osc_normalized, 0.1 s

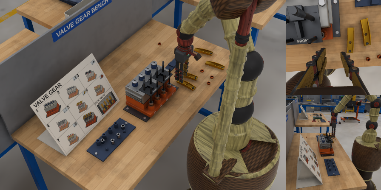R 446 -159 141, 0 0 -100, 12 -99 0, 39. Base. Camera -424 941 1451, 50 -47 -72, -70 -71 -2

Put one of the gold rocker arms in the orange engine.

[0.026, -0.094, -0.095, 0.004, -0.003, -0.001, 0.42, 0.000, 0.000, 0.000]
